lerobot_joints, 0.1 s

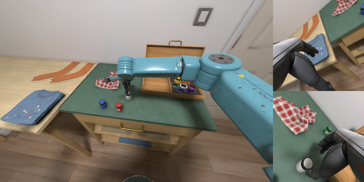R joints 104 11 -96 87 55 -80 85, 600 -3 92, 0 0 -100, 100 -8 0, 53, tips 15 13 124, 22 81 126, 4 81 125. L joints -22 56 80 133 86 -101 10, 312 474 200, 0 0 -100, -100 0 0, 96, tips 15 12 123, 21 -106 124, 4 -106 125. Torso joints 212. Base. Head -7 45. Camera 190 -10 468, 70 -9 -70, -12 -99 0
{"right_j1.pos": 103.7, "right_j2.pos": 11.1, "right_j3.pos": -95.9, "right_j4.pos": 86.7, "right_j5.pos": 54.8, "right_j6.pos": -79.8, "right_j7.pos": 85.5, "right_grip.pos": 56, "right_thumb_x.pos": 15.0, "right_thumb_y.pos": 12.8, "right_thumb_z.pos": 124.4, "right_index_x.pos": 21.6, "right_index_y.pos": 81.3, "right_index_z.pos": 125.7, "right_middle_x.pos": 3.8, "right_middle_y.pos": 81.2, "right_middle_z.pos": 125.1, "left_j1.pos": -22.3, "left_j2.pos": 56.4, "left_j3.pos": 80.2, "left_j4.pos": 132.9, "left_j5.pos": 86.4, "left_j6.pos": -101.0, "left_j7.pos": 9.8, "left_grip.pos": 100, "left_thumb_x.pos": 15.2, "left_thumb_y.pos": 12.0, "left_thumb_z.pos": 123.1, "left_index_x.pos": 21.2, "left_index_y.pos": -105.6, "left_index_z.pos": 124.2, "left_middle_x.pos": 4.1, "left_middle_y.pos": -106.2, "left_middle_z.pos": 125.3, "t1.pos": 212.4, "forward.pos": 0.0, "left.pos": 0.0, "turn_left.pos": 0.0, "pan.pos": -7.0, "tilt.pos": 44.7}

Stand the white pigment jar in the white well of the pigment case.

{"right_j1.pos": 103.4, "right_j2.pos": 11.3, "right_j3.pos": -96.1, "right_j4.pos": 86.8, "right_j5.pos": 54.4, "right_j6.pos": -79.4, "right_j7.pos": 85.7, "right_grip.pos": 56, "right_thumb_x.pos": 15.2, "right_thumb_y.pos": 12.5, "right_thumb_z.pos": 124.4, "right_index_x.pos": 21.6, "right_index_y.pos": 81.5, "right_index_z.pos": 125.7, "right_middle_x.pos": 3.8, "right_middle_y.pos": 81.3, "right_middle_z.pos": 125.1, "left_j1.pos": -22.3, "left_j2.pos": 56.4, "left_j3.pos": 80.2, "left_j4.pos": 132.9, "left_j5.pos": 86.4, "left_j6.pos": -101.0, "left_j7.pos": 9.8, "left_grip.pos": 100, "left_thumb_x.pos": 15.2, "left_thumb_y.pos": 12.0, "left_thumb_z.pos": 123.1, "left_index_x.pos": 21.2, "left_index_y.pos": -105.6, "left_index_z.pos": 124.2, "left_middle_x.pos": 4.1, "left_middle_y.pos": -106.2, "left_middle_z.pos": 125.3, "t1.pos": 212.4, "forward.pos": 0.1, "left.pos": 0.0, "turn_left.pos": 0.0, "pan.pos": -6.8, "tilt.pos": 44.7}
